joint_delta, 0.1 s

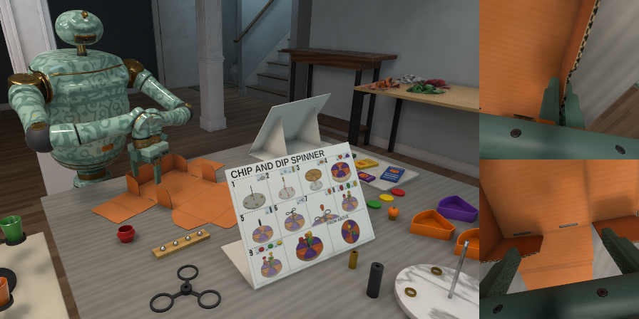R joints 80 27 -76 93 111 -116 12, 514 -114 91, -1 1 -100, 100 -1 -1, 103. L joints 63 18 -73 106 103 -128 34, 412 36 41, 0 0 -100, -100 2 0, 3. Torso joints 273. Base. Camera 1381 -860 617, -49 78 -39, 85 53 -1

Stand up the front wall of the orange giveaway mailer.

R532476515412517486459501 L489498500489484507495497 B500500500
